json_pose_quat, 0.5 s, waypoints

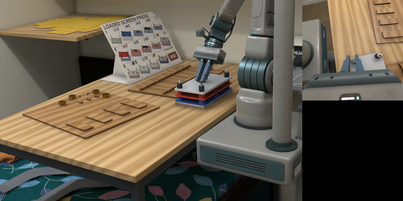R 329 -88 957, 8 59 -81, 99 -13 0, 15. Base. Camera -539 1342 1461, 58 -75 -33, -80 -59 -7
{"arm": {"position": [0.329, -0.088, 0.957], "rotation": [0.204, -0.714, -0.627, -0.235], "gripper": 0.015}, "base": [0.000, 0.000, 0.000]}

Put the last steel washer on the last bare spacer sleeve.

{"arm": {"position": [0.329, -0.088, 0.952], "rotation": [0.203, -0.715, -0.627, -0.235], "gripper": 0.013}}
